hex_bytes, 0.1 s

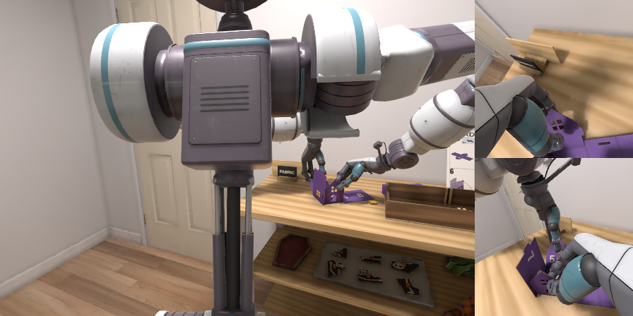R 392 396 1045, -67 74 -7, -12 -1 99, 0, tips 23 53 151, 30 68 153, 6 72 153. L 342 404 1182, 20 91 -35, 43 -40 -81, 35, tips 21 -31 153, 30 -85 155, 6 -86 155. Base. Camera 473, -1 24 97, 100 4 0

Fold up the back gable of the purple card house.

7FA801805800800800FFF8008008008008008008008008007DD88B7C9800800800B6A800800800800800800800800800800800800
